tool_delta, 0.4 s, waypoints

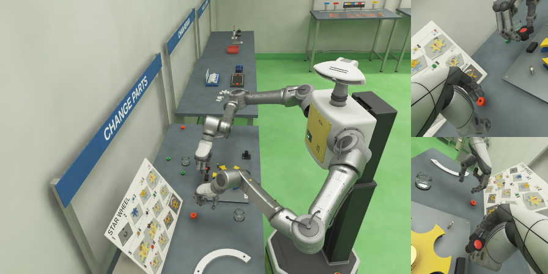R -47 962 1129, -2 100 0, -47 -1 -88, 29, tips 15 27 134, 25 71 135, 6 73 135, -12 46 60. L -39 977 905, 0 100 0, 89 0 -46, 45, tips 14 -20 134, 26 -81 136, 7 -80 135, -11 -43 71. Base. Camera 1070, -3 56 83, 100 5 0

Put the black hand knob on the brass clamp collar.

R585442486500502462485t503540484i498480493m499479491r500500500 L500500500500500500497t500498500i500502500m500501500r500500499 B500500500
